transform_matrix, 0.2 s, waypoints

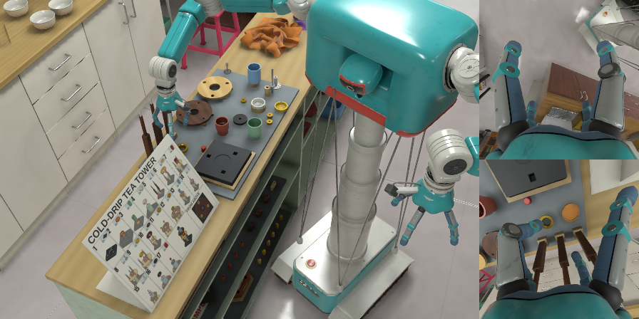R 460 -467 979, 6 7 -100, 77 -63 0, 66, tips 0 -40 123, 92 0 112, 0 40 123, -90 0 114. L 405 398 1213, 0 0 -100, 0 -100 0, 126, tips 0 73 123, 73 0 123, 0 -73 123, -73 0 123. Base. Camera 1105 620 2118, -44 -52 -73, -73 69 -5
right matrix: 0.630 0.775 0.056 0.460 0.772 -0.632 0.073 -0.467 0.092 -0.003 -0.996 0.979; gripper: 0.066; thumb: 0.000 -0.040 0.123; index: 0.092 0.000 0.112; middle: 0.000 0.040 0.123; ring: -0.090 0.000 0.114
left matrix: 1.000 0.001 -0.003 0.405 0.001 -1.000 0.001 0.398 -0.003 -0.001 -1.000 1.213; gripper: 0.126; thumb: 0.000 0.073 0.123; index: 0.073 0.000 0.123; middle: 0.000 -0.073 0.123; ring: -0.073 0.000 0.123
base: 0.000 0.000 0.000

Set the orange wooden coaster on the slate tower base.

right matrix: 0.884 0.459 0.090 0.477 0.458 -0.889 0.028 -0.463 0.093 0.016 -0.996 0.978; index: 0.096 0.000 0.108; ring: -0.094 0.000 0.110
left matrix: 1.000 0.001 -0.004 0.405 0.001 -1.000 0.000 0.399 -0.004 0.000 -1.000 1.213
